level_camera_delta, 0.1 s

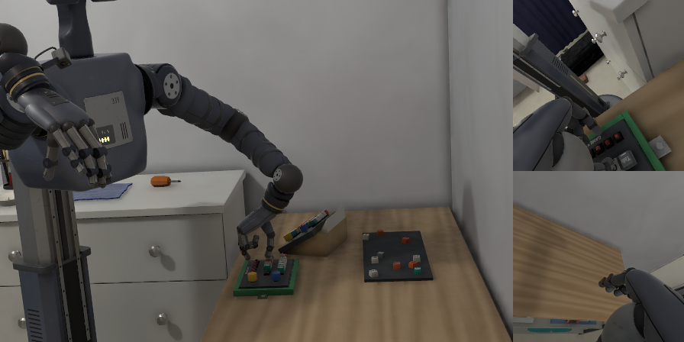R -289 235 1176, 0 100 0, 85 0 -52, 96, tips 15 -12 123, 21 106 124, 4 106 125, -13 107 122, -28 104 102. L -44 626 1943, 6 100 5, 99 -5 -12, 21, tips 15 -22 123, 15 -72 126, 7 -43 74, -10 -40 66, -21 -39 60. Base. Camera 675, -2 21 98, 100 7 0

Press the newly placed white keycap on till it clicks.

R504499502500500500500 L498517503500500505499t500500502i500500500m500500500r500500499l500500500
